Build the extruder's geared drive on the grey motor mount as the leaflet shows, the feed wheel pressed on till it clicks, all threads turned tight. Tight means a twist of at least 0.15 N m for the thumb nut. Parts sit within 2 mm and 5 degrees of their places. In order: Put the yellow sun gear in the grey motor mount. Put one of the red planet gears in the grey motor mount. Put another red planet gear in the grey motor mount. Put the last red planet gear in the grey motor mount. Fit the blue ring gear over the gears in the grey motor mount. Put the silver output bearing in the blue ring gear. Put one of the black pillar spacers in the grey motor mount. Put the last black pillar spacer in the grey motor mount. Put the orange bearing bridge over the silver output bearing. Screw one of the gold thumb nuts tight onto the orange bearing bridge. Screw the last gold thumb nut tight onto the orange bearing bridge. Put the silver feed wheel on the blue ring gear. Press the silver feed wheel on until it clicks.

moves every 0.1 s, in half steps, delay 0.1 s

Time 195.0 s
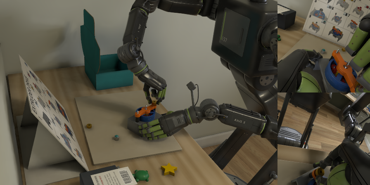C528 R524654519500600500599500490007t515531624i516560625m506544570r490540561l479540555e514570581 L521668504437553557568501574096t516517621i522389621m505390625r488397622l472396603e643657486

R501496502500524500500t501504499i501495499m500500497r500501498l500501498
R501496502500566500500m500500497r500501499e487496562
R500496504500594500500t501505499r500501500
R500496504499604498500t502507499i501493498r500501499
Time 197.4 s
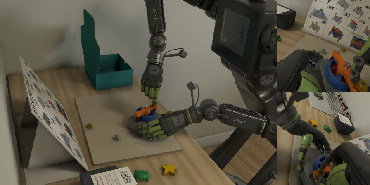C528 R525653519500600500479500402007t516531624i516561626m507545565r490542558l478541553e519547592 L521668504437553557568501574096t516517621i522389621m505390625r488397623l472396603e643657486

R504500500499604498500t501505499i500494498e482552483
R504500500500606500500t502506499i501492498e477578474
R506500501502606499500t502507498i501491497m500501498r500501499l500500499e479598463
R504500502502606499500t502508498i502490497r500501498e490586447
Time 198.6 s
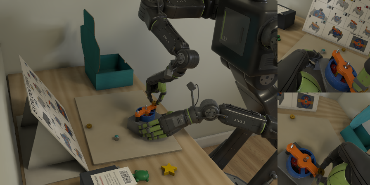C528 R524653519500600500415500552006t517533624i515561626m507545563r490543556l478541551e517577569 L521668504437553557568501573096t515517621i522389621m505390625r488397623l472396603e643656485

Rt499505499i501492498
Rt500501500i500498500
R504500500t500498500i500502500
Rt500496500i500503500
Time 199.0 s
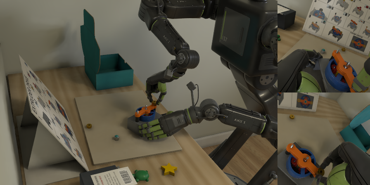C528 R524653519500600500415500552007t517532624i515563626m507545563r490543556l478541551e517578569 L521668504437553557568501573096t515517621i522389621m505390625r488397623l472396603e643656485

Rt500494500i500506499m500500501r500499501l500500501
Rt499496500i500505499m500499505r500498503l500500503
Rt499497500m500499504r500496505l501497504
Ri500501500m500500506r500498506l501498505
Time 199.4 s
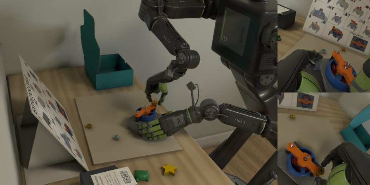C528 R525653519500600500415500552015t516527624i515569625m507544566r490542558l478541553e517578569 L521668504437553557568501574096t516517621i522389621m505390625r488397623l472396603e643656486

Rt499499501m499500506l500500502
Ri500499500m499500506r500500502l501500502e505478492
Rm500500502r500500502l501500502e509462485
R503496501500492500500m500500502r500500502l500500502
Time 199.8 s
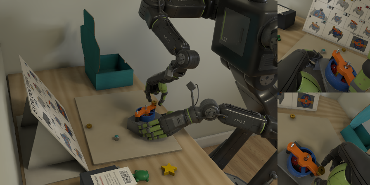C528 R525653519500600500415500552016t515526624i515569625m506544572r490540563l479539556e518576568 L521668504437553557568501574096t516517621i522389621m505390625r488397623l472396603e643657486

R500494500500456500500m500500502r500500502l500500502
R499492503500416500500r500500502l500500502e485478547
R500490504500398500500e478480573
R499492503498396501500e482466580
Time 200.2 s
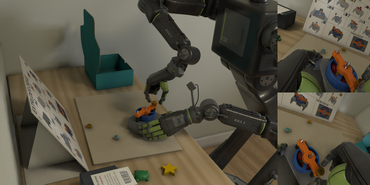C528 R525652519500600500400500502016t515526625i515569625m506543574r490540566l478539559e515569577 L521668504437553557568501574096t516517621i522389621m505390625r488397623l472396603e643657486

R499496503498394501500e491458579
R501496502500394500500
R501498502500394500500e499470584
R498498501500396500500
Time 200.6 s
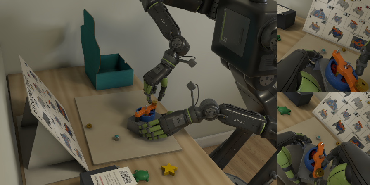C528 R525652519500600500429500430016t515526625i515569625m506543574r490540566l479539560e514561594 L521668504437553557568501574096t516517621i522389621m505390625r488397623l472396603e643657486

R498498501500400500500e512452542
R497498499499404498500
R499496498499430498500
R498494497498464501500
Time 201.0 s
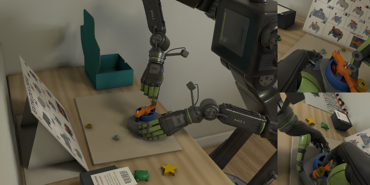C528 R525652520500600500484500401016t515526625i515569625m506543574r490540566l479539560e516553598 L521668504437553557568501574096t516517621i522389621m505390625r488397623l472396603e643657486

R499498498498482501500
R500500500500486500500
R502498499500486500500
R501498497500486500500
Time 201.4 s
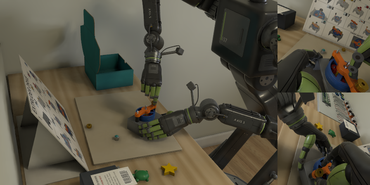C528 R525652520500600500500500400016t515526625i515569625m506543574r490540566l479539560e519548594 L521668504437553557568501574096t516517621i522389621m505390625r488397623l472396603e643657486

R499498498500486500500
R501496497498486501500
R502496496498486501500e501500497
R503498501500486500500
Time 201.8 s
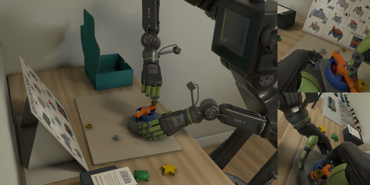C528 R524652519500600499511499401016t515526625i515569625m506543574r490540566l479539560e520545591 L521668504437553557568501574096t516517621i522389621m505390625r488397623l472396603e643657486

R502500503502484499500e497504499
R499500503502484499500
R501500502500486500500
R503498501500482500500
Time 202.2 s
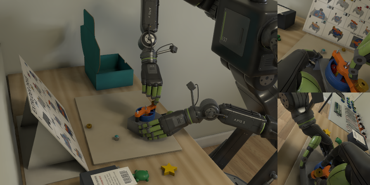C528 R524652520501600500522500402016t515526625i515569625m506543574r490540566l479539560e520546591 L521668504437553557568501574096t516517621i522389621m505390625r488397623l472396603e643657486

R501496497501454502500e494516494
R502498496501418502500
R503502498500400500500e474570493
R502504499500394500500e470594493
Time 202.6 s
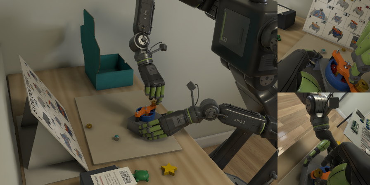C528 R524652519500600500562500422016t515526625i515569625m506543574r490540566l479539560e518550589 L521668504437553557568501574096t516517621i522389621m505390625r488397623l472396603e643657486

R498508504501394502500e477602479
R500510504501398502500e488598463
R502506503502432499500e497566469
R503500501502472499500
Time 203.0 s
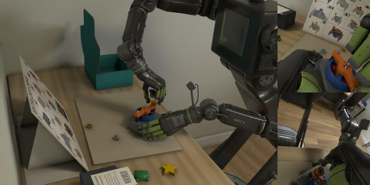C528 R523654519500600500599500488016t515526625i515569625m506543574r490540566l479539560e513573584 L521668504437553557568501574096t516517621i522389621m505390625r488397623l472396603e643657486

hold
hold
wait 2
Rt500506500i500496500
hold
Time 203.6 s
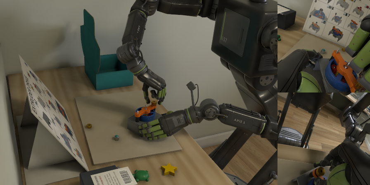C528 R524654519501600500600499491015t515526625i515569625m506543574r490540566l479539560e513574583 L521668504437553557568501574096t516517621i522389621m505390625r488397623l472396603e643657486

Ri500496500
Rt500505500i500496500
Rt500505500i500496500
Rt500500499i500498500
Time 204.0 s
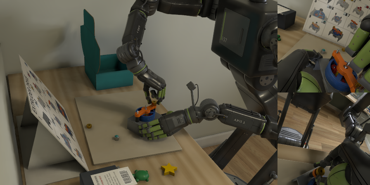C528 R524654519500600500600500491007t515532625i515564626m506543574r490540566l479539560e513574583 L521668504437553557568501574096t516517621i522389621m505390625r488397623l472396603e643657486

Rt500505498i500496499m500500499
Rt501510497i501492497m500500497r500500497l500500498
Rt501513496i502488496l501500497
Rm500500497r500500497
Rm500500497r500500497l501501497
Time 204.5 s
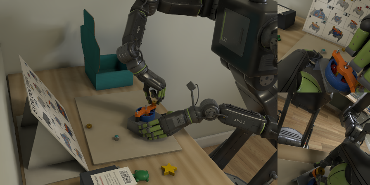C528 R524654519501600500600499491005t515533624i516563625m506544572r490540563l479539557e513574583 L521668504437553557568501574096t516517621i522389621m505390625r488397623l472396603e643657486

Rm500500497r500500497e503486493
Rm500500497r500500497l500500498e506474487
R503498501501510502500m500500497r500500497l500500498
R501498502501550502500e490502549
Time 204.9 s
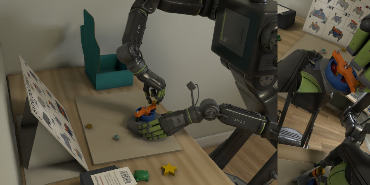C528 R524654519500600500600500490005t515533624i516563625m506544568r490540560l479540554e514571581 L521668504437553557568501574096t516517621i522389621m505390625r488397623l472396603e643657486

R501496502500588500500m500500497r500501497l500501498
R500494504499604498500t503511497i501491497m500500497l500501498
R501494502497606499500t503512497i501490497
R503496498497606499500t504512497m500501498r499501499l500501499
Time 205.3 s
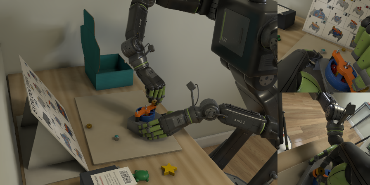C528 R524654520500600501574500433005t514533624i516563625m506544564r491541557l478541552e513568594 L521668504437553557568501574096t516517621i522389621m505390625r488397623l472396603e643657486

R505494497497598499500
R503494498500564500500r499502499
R502496499500532500500
R502498499500518500500
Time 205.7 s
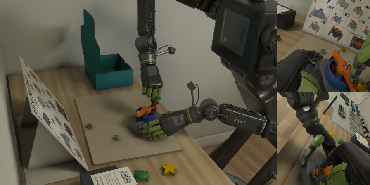C528 R524654520500600500525500403006t515533624i516562625m506545563r490542556l478542551e516553596 L521668504437553557568501573096t516517621i522389621m505390625r488397623l472396603e643657485

R502496499500516500500t502510497i501492498
R503496498498514501500t502509497i501493498
R504496500498514501500t503510497i501491498
R504496500500514500500t503512496i501490497
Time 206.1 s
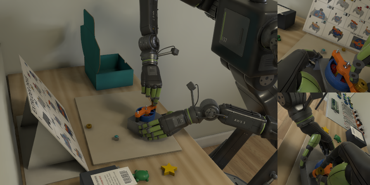C528 R524654520500600500512500401006t515533624i515563625m506545563r490543556l478542551e519548592 L521668504437553557568501574096t515517621i522389621m505390625r488397623l472396603e643657485

R503496498500516500500 Lt501487503r500501500
R502496499500516500500e504492495
R501498502500514500500
R502498503500516500500
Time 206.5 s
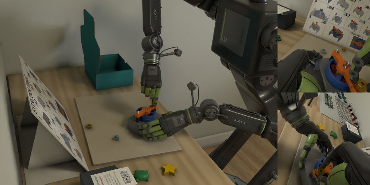C528 R524654519500600499500499400006t515533624i515562625m506545563r490543556l478542551e520546590 L521668504437553557568501574096t516517621i522389621m505390625r488397622l472396603e643657485

R502498503500516500500e502496499
R503496501500516500500e502496496
R504496500500526500500e501498497
R503496498500560500500e494510499
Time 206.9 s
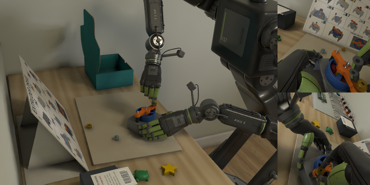C528 R524654519500600499485499401006t515533624i515563625m506545563r490543556l478542551e520546590 L521668504437553557568501574096t516517621i522389621m505390625r488397622l472396603e643657485

R503498498500592500500e482538505
R504498502502604499500e479558492
R504498502501608497500e475582483
R504498500500608500500e474612474
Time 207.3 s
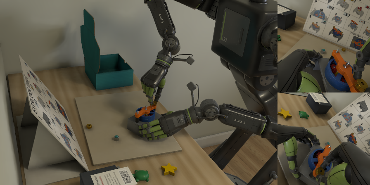C528 R524654519500600500430500429006t515533624i515562625m506545563r490543556l478542551e517553590 L521668504437553557568501574096t516516621i522389621m505389625r488397622l472396603e643657485

R503498501500608500500e485606457
R503498501500608500500 Lt499488502
R503496498500606500500
R503496498501606502500e517534430
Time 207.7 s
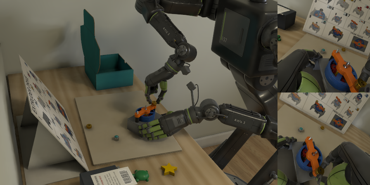C528 R524654519501600500401501510005t515534624i515563625m506545563r490543556l478542551e515575577 L521668504437553557568501574096t516515621i522388621m505389624r488397622l472396603e643657486

R502496499499594503500
R502496499499554503500
R501498502500518500500
Rt502508498i501492498
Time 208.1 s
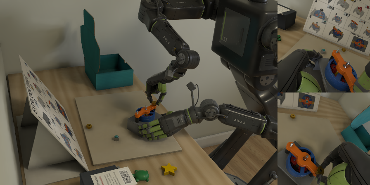C528 R525654519500600500415500552005t516534624i515562625m506545563r490543556l478542551e517580570 L521668504437553557567501574096t516515621i522389621m505389624r488397622l472396603e643657486

Rt502504499i501496499 Lt498489502i498515504m500512501r501502501
Ri500496499m500500502r500500501l501499501
Rr500500502
R498496501m500499503r500499502l501499502
hold
Rt501506499r500500501l500500501
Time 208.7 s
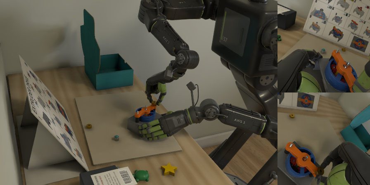C528 R524654519500600500415500552006t516532624i515563625m507544565r490542558l479541553e517580570 L521668504437553557567501574096t516515621i522389621m505390624r488397623l472396603e643657486

Rt501508498i501494498
Rt501509498i501493498m500501499r500501499l500500499 Lt497489502m500512502r501501500
hold
Rt501504499i500497499
Rt500499500i500501500m500499501r500499501l500500501
Rt500497500i500503500
Rt501495500i500505500
Rt501496500
Rt500496500i500502500m500500501r500500501l501500501
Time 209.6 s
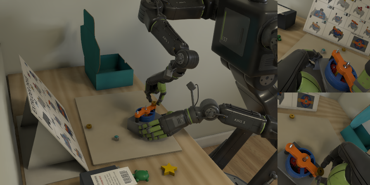C528 R524653519500600500415500552010t515529625i515565625m507543566r490542559l478541553e517580570 L521668504437553557567501574096t516515621i522389621m505389624r488397622l472396603e643657486

Rm500500505r500500502l501499503
Rm500500506l501499504
Rm500500505r500500502l500499504
Rr500500502e496520509
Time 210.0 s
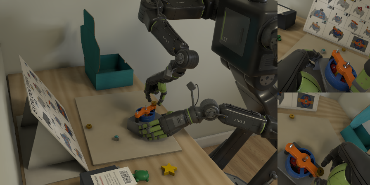C528 R524653519500600500415500552015t516526625i515568625m507543570r490542561l479540556e517580570 L521668504437553557567501574096t516515621i522389621m505389624r488397622l472396603e643657486

Rm500500502r500500502l500500502e498536508
R502498503500476500500m500500502r500500502
R501492502498434501500i500500501r500500502
R499492503500406500500e480474562
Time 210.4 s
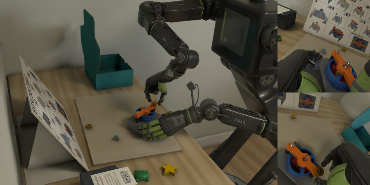C528 R524653519500600500411500546015t515526625i515568625m507543573r490541563l478539559e516583573 L521668504437553557567501574096t516515621i522389621m505389624r488397622l472396603e643657486

R499492503500396500500r500499501
R501494502500394500500r500499501
R501496502500394500500e491466591
R501498502500396500500r500499501
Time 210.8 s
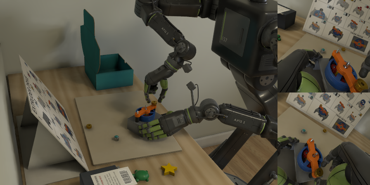C528 R524652519500600500404500473015t515526625i515568626m507543574r490541565l478539559e512577588 L521668504437553557568501574096t516515621i522389621m505389624r488397622l472396603e643657486

R498498501499396498500r500500501e504466585
R498496501499398498500e508454566
R500498500499402498500e512438530
R501498497497416499500
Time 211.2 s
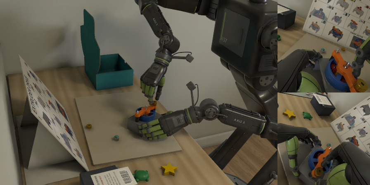C528 R524652520500600501459501409015t515526625i515568626m507543574r490540566l478539559e513565606 L521668504437553557567501574096t515515621i522389621m505390625r488397622l472396603e643657486

R500496496497448499500
R498494497498474501500
R500496500500484500500
R502498499500484500500
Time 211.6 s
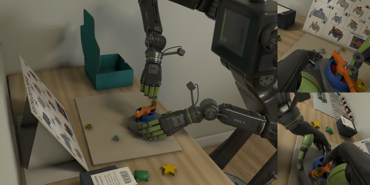C528 R524652519500600500493500400015t515526625i515568626m507543574r490540566l478539559e515557603 L521668504437553557568501574096t515516621i522389621m505390625r488397622l472396603e643657486

R503500498500484500500
R502500499500484500500
R501498490499488503500e503494482
R500498486498488504500e475564547
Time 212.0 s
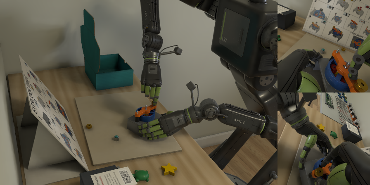C528 R524652520500600500505500400015t515526625i515568626m507543574r490540566l478539559e518548594 L521668504437553557568501574096t515516621i522389621m505390625r488397622l472396603e643657486

R500500507502484499500e464626603
R500498519502482496500e479604582 Lt499488502i498514504m499512501r501502500
R499496513501482497500e494552539
R503498501500484500500e498530511
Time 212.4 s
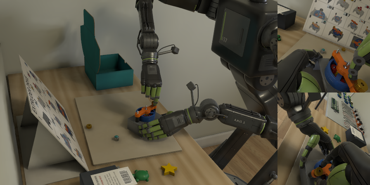C528 R524652519500600500515500401015t515525625i515568626m507543574r490540566l478539559e513566608 L521668504437553557567501574096t515515621i522389621m505390625r488397622l472396603e643657486

R505500497501484502500
R502498496501468502500e496554509
R502498499500446500500e498590508 Le499500498
R501500502499432498500e499596491
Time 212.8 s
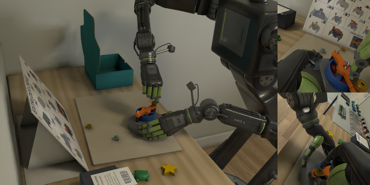C528 R524652519500600500537500407015t515525625i515568626m507543574r490540566l478539559e512580611 L521668504437553557568501574096t516515621i522389621m505390624r488397622l472396603e643657486

R500500500500418500500
R502504499500404500500
R503506498500396500500
R503508498500394500500
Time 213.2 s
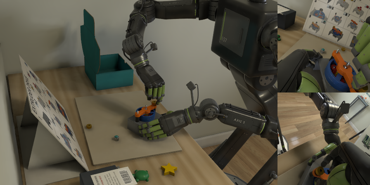C528 R523653519500600500580500440015t515525625i515568626m507543574r490540566l478539559e512590603 L521668504437553557568501574096t516515621i522389621m505390624r488397622l472396603e643657486

R502504499500424500500
R502500499501468502500
hold
hold
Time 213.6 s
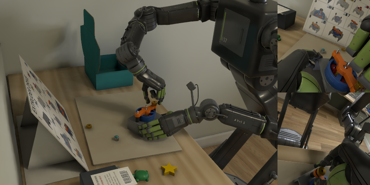C528 R523654519501600500599499489015t515525625i515568626m507543574r490540566l478539559e513593589 L521668504437553557568501574096t516515621i522389621m505390624r488397622l472396603e643657486

hold
hold
hold
R503500501
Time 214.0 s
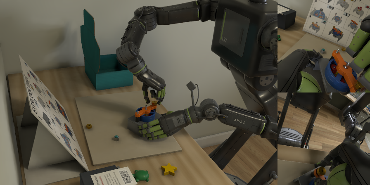C528 R523654519500600500599500489015t515525625i515568626m507543574r490540566l478539559e513593589 L521668504437553557568501574096t516515621i522389621m505390624r488397622l472396603e643657486

hold
hold
hold
R504498495
R505498492
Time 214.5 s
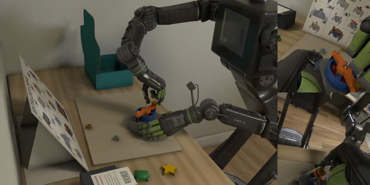C528 R523654519500600500599500489015t515525625i515568626m507543574r490540566l478539559e513593589 L521668504437553557568501574096t516515621i522389621m505390624r488397622l472396603e643657486

R506498494
hold
hold
hold
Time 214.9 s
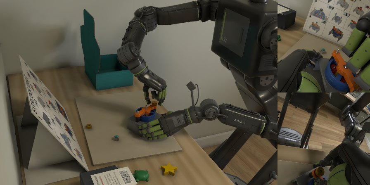C528 R524654518500600500599500489015t515525625i515568626m507543574r490540566l478539559e513593588 L521668504437553557568501574096t516515621i522389621m505390624r488397622l472396603e643657486

Rt500506500i500493500
hold
Ri500492500
Rt500505500i501492500
Rt500502499i501495498
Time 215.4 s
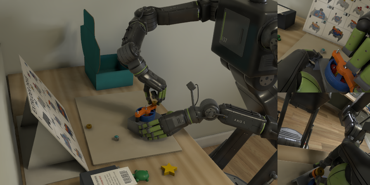C528 R524654518500600500599500489007t515530625i515562627m507543574r490540566l478539559e513593588 L521668504437553557568501574096t516515621i522389621m505390624r488397622l472396603e643657486

Rt500507498i501492497m500500499r500500499l501500499
Rt501512496i502488495m500500497r500500497l501500497
Rt501513496i502487495
R500496500500524500500t501513496i502486495m500500497r500500497e497492525
